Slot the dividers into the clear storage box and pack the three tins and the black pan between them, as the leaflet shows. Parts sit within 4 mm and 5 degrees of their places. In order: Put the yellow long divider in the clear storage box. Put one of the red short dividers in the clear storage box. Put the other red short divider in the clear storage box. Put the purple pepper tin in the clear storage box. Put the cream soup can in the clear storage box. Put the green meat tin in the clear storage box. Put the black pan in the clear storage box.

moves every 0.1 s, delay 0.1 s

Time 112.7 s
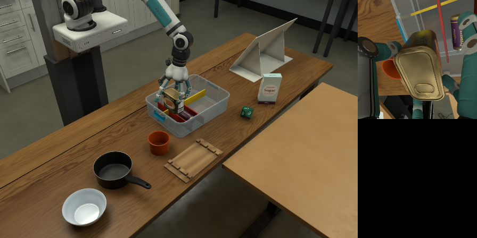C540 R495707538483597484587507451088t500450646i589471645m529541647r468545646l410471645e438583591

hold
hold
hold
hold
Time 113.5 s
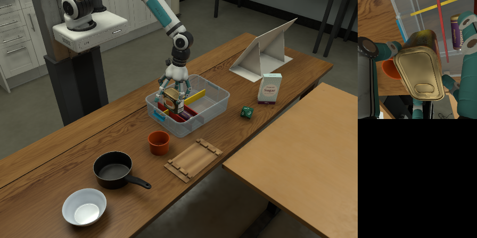C540 R495707538483597484587507451088t500450646i589471645m529541647r468545646l410471645e438583591

Rt500516496m475487492r527484492
hold
hold
hold
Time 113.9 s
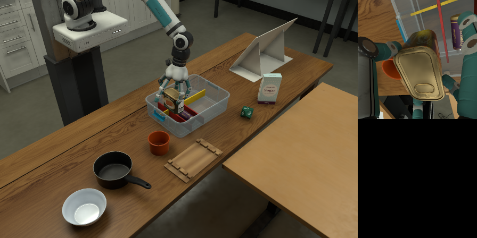C540 R495707538483597484587507451088t500450646i589471645m529541647r469545646l410471645e438583591

hold
hold
hold
hold
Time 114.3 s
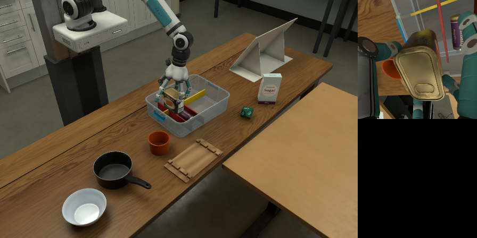C540 R495707538483597484587507451088t500450646i589471645m529541647r469545646l410471645e438583591

hold
hold
hold
hold
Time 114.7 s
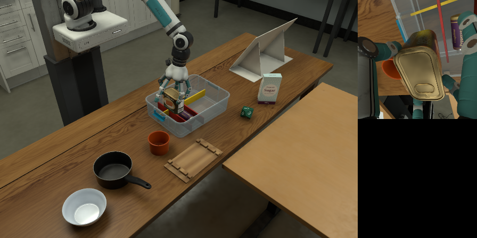C540 R495707538483597484587507451088t500450646i589471645m529541647r469545646l410471645e438583591

hold
hold
hold
hold
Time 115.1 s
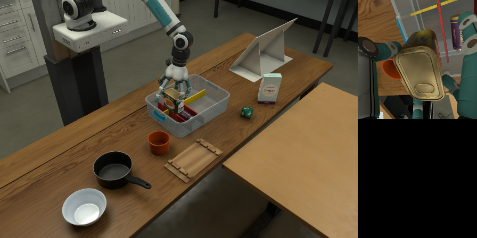C540 R495707538483597484587507451088t500450646i589471645m529541647r469545646l410471645e438583591

hold
hold
hold
hold
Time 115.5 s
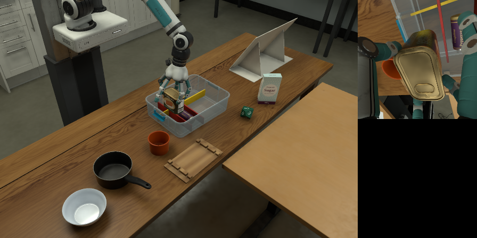C540 R495707538483597484587507451088t500450646i589471645m529541647r469545646l410471645e438583591

hold
hold
hold
hold
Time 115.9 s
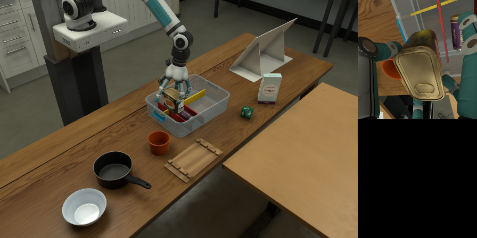C540 R495707538483597484587507451088t500450646i589471645m529541647r469545646l410471645e438583591

hold
hold
R498510500501499498500
R498523500502498497500
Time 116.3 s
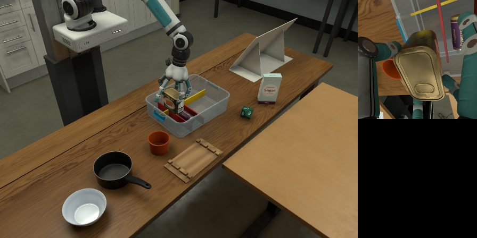C540 R495707538483597484587507451088t500450646i589471645m529541647r469545646l410471645e438583591

R497532500
R498535500
R499536501500500499500
R499534501
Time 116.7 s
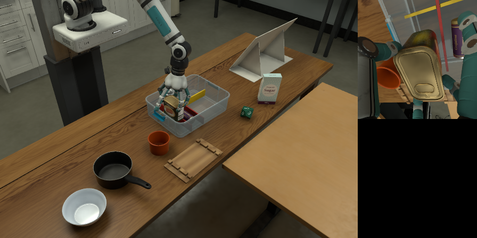C540 R495720538485598485588506453088t500450646i589471645m529541647r469545646l410471645e441589588

R498526500
R498519500
R499511500
R499507500
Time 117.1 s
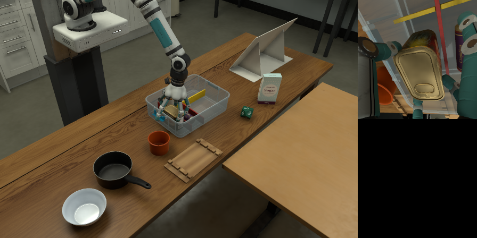C540 R495732538486598485588506453088t500450646i589471645m529541647r469545646l410471645e445597585

R499502500
hold
hold
hold
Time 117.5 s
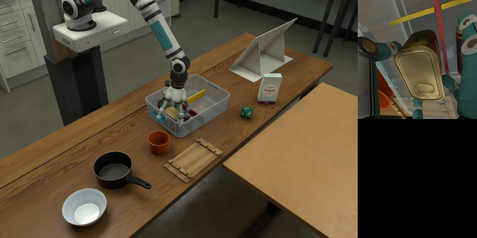C540 R495735538486598485588505453088t500450646i589471645m529541647r469545646l410471645e446598585

hold
hold
hold
hold
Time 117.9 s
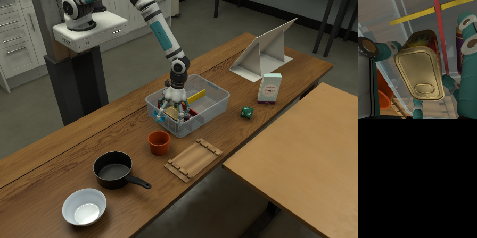C540 R495735538486598485588505453088t500450646i589471645m529541647r469545646l410471645e446598585

hold
hold
hold
hold
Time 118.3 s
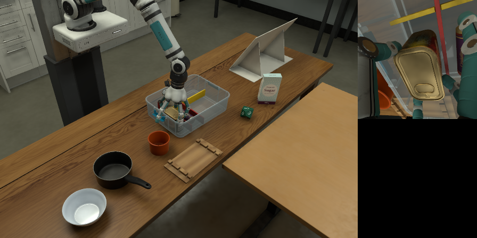C540 R495735538486598485588505453088t500450646i589471645m529541647r469545646l410471645e446598585

hold
hold
hold
hold
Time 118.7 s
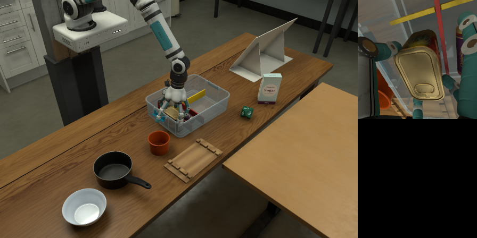C540 R495735538486598485588505453088t500450646i589471645m529541647r469545646l410471645e446598585

Rt500516497r525483492
hold
hold
hold
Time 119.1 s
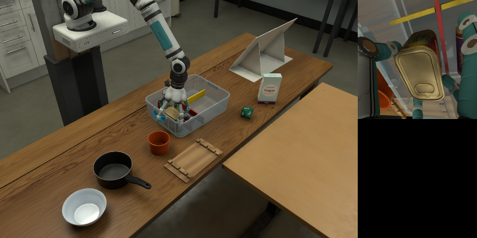C540 R495735538486598485588505453088t500450646i589471645m529541647r469545646l410471645e446598585

hold
hold
hold
hold
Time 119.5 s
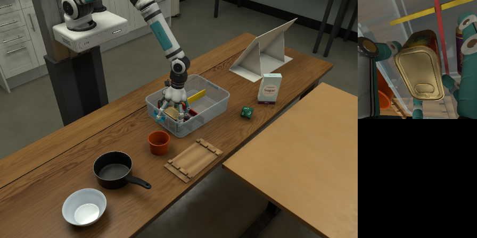C540 R495735538486598485588505453088t500450646i589471645m529541647r469545646l410471645e446598585

hold
hold
hold
hold
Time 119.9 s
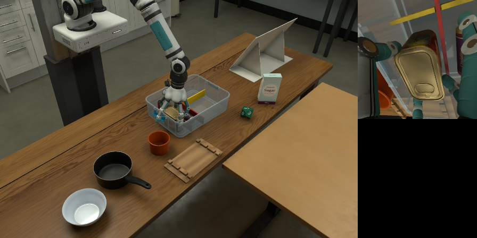C540 R495735538486598485588505453088t500450646i589471645m529541647r469545646l410471645e446598585

hold
hold
hold
hold
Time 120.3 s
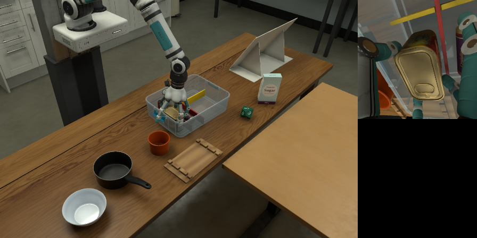C540 R495735538486598485588505453088t500450646i589471645m529541647r469545646l410471645e446598585

hold
hold
hold
hold
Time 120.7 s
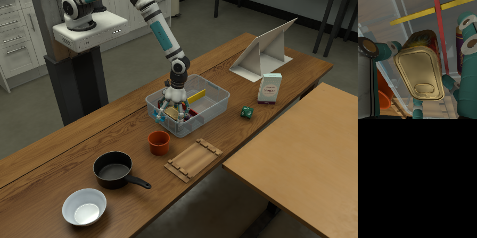C540 R495735538486598485588505453088t500450646i589471645m529541647r469545646l410471645e446598585

hold
hold
hold
hold
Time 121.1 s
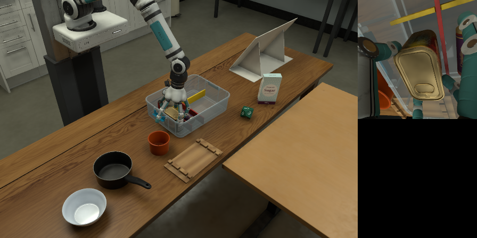C540 R495735538486598485588505453088t500450646i589471645m529541647r469545646l410471645e446598585

hold
hold
hold
hold
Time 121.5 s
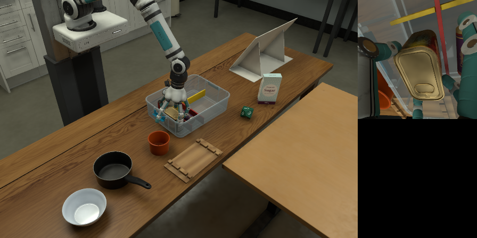C540 R495735538486598485588505453088t500450646i589471645m529541647r469545646l410471645e446598585

hold
R499499500t500508499m490491498r511490498
Rt500499500m500500501r500500501
Rm500501500r500501500
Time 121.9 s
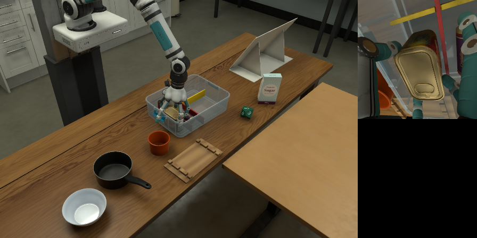C540 R495735538486598485588505453088t500449647i589471645m529541647r468545647l410471645e446598585

hold
Rt500500499m499501500r501501500
Rt500499500m500501500r500501500
Rt500495500i502499499m502505500r498504500l498500499
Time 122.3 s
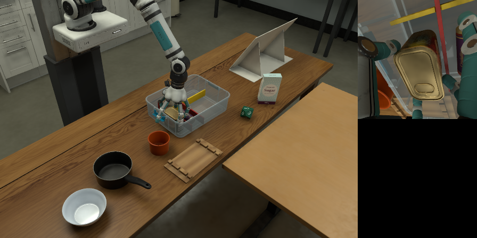C540 R495735538486598485588505453092t500447646i589471645m531542647r467546647l410471645e446598585

R499497500500501500500t500490500i512496493m506510499r495507499l488496493
R498491500t500492500i513496492m506508499r496506500l485495491
R498483500t500496500i513496492m504504499r498502500l486495491
R498477500i511496492m501500500r500499500l489496491
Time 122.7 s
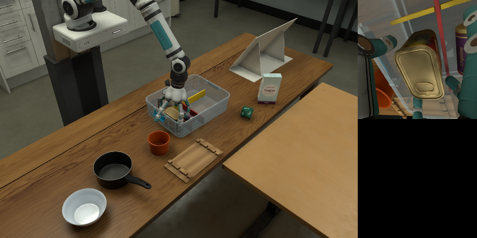C540 R495734538486598485588505452108t500439646i598468640m535550647r463552647l401468640e445597585

R499476500i509497493m500499500r501497500l492497493
R500479500i507498494l494498495
R499484500l496499497
R498490500
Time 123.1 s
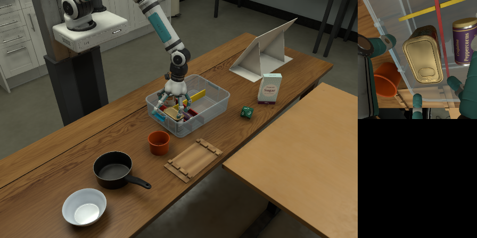C540 R495725538486598485588505452108t500438646i610464632m536550647r463551647l389464631e443592587

R498496500i502499499
hold
hold
hold
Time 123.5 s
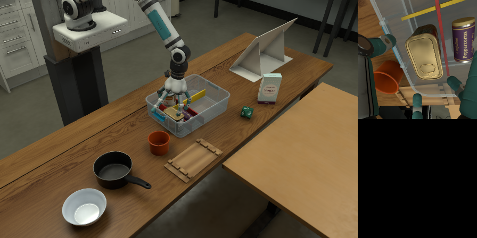C540 R495722538486598485588506452108t500438646i613463629m536550647r463550647l388464630e442590587

hold
hold
hold
hold
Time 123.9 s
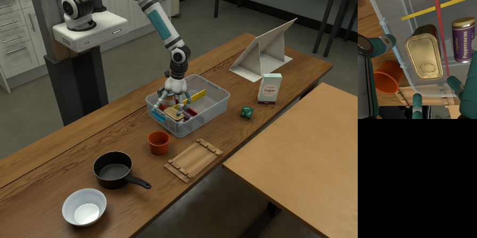C540 R495722538486598485588506452108t500438646i613463629m536550647r463550647l388464630e442590587

hold
hold
hold
hold
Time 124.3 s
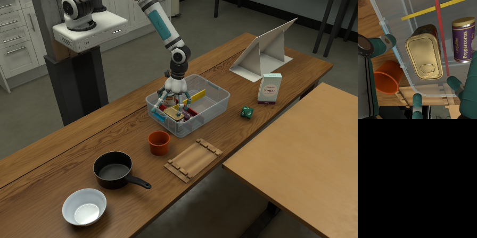C540 R495722538486598485588506452108t500438646i613463629m536550647r463550647l388464630e442590587

hold
hold
hold
hold
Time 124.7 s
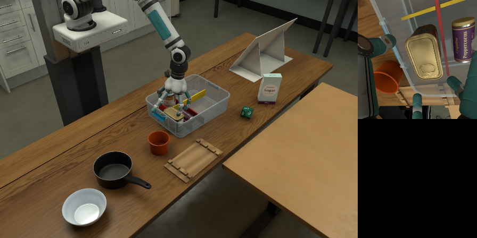C540 R495722538486598485588506452108t500438646i613463629m536550647r463550647l388464630e442590587

hold
hold
hold
hold
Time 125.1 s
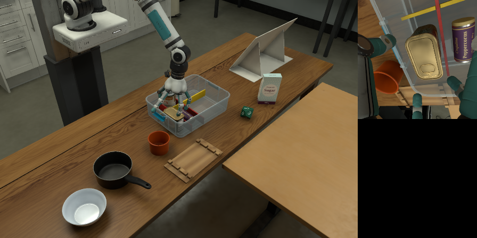C540 R495722538486598485588506452108t500438646i613463629m536550647r463550647l388464630e442590587

hold
hold
hold
hold
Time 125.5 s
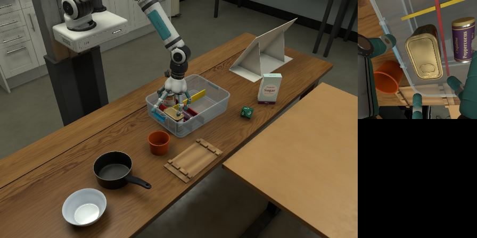C540 R495722538486598485588506452108t500438646i613463629m536550647r463550647l388464630e442590587

hold
hold
hold
hold
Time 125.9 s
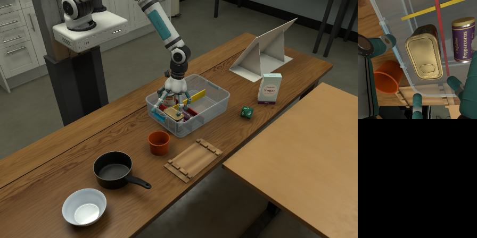C540 R495722538486598485588506452108t500438646i613463629m536550647r463550647l388464630e442590587

hold
hold
hold
hold
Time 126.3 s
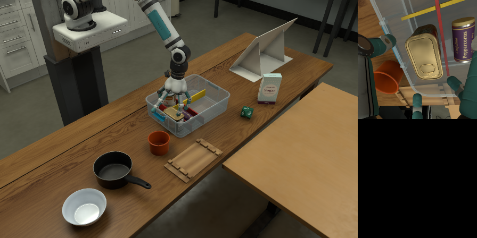C540 R495722538486598485588506452108t500438646i613463629m536550647r463550647l388464630e442590587

hold
hold
hold
hold
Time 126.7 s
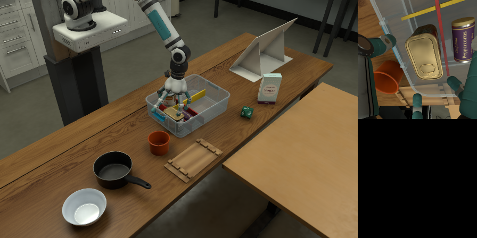C540 R495722538486598485588506452108t500438646i613463629m536550647r463550647l388464630e442590587

R492495493499499496500t500497500m502502500r499502500
R485491485498498491500t500494500m504505500r497505500
R477486476497498488500t500491500m505508500r495508500
R472485471496498486500t500490500m506509500r493509500
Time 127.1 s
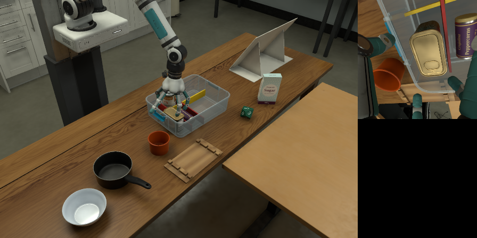C540 R493721535492598484589500454113t500435647i613463629m538552647r462552647l388464630e438587587

R469485466495498485500t500489500m506509500r493509500
R466486464493498486500t500489500m507509500r493509500
R465489462492498488500t500489500m507509500r493509500
R465492462493498491500t500489500m507509500r493509500
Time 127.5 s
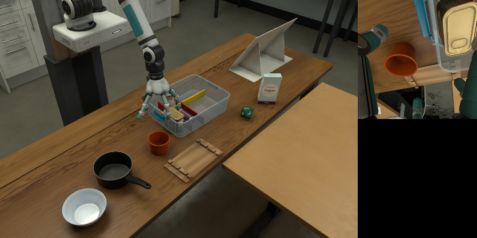C540 R481715521513596477588478457140t500422647i613463629m546563647r454563647l388464630e425578583

R465497461494498495500m505507500r495506500
R465502461494498498500t500496500
R466505461496498501500
R466505461498499503500
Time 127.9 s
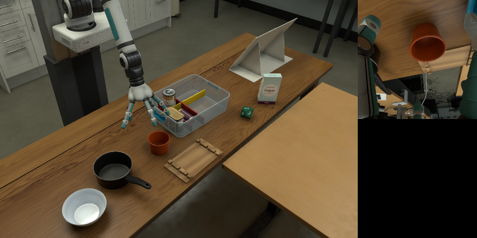C540 R467714504522592468586466463158t500411647i613463629m553573647r447573647l388464630e416577576

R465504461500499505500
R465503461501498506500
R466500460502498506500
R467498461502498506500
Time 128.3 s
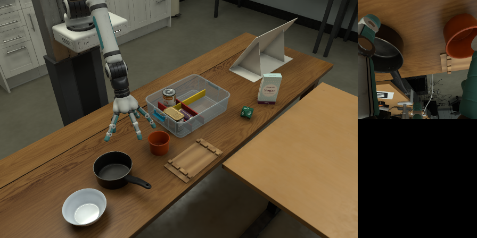C540 R453716487517593469589472465158t500410647i613463629m553573647r447573647l388464630e411582568

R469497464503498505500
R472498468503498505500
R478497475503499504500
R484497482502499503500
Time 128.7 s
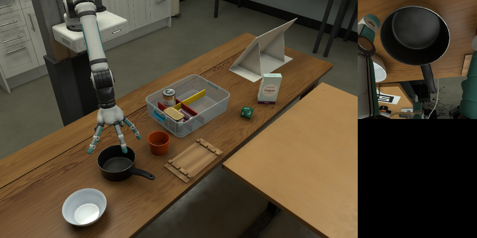C540 R440715471511596473592480467158t500410647i613463629m553573647r447573647l388464630e405588560

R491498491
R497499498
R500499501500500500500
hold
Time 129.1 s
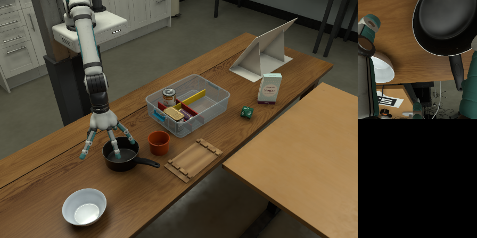C540 R435715466509597476593483468158t500410647i613463629m553573647r447573647l388464630e404591557

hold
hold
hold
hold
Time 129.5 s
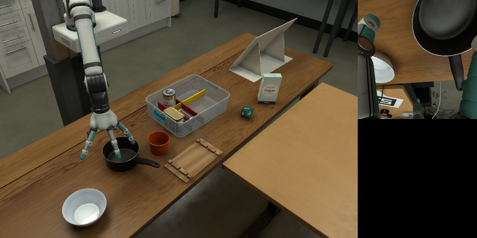C540 R435715466509597476593483468158t500410647i613463629m553573647r447573647l388464630e404591557

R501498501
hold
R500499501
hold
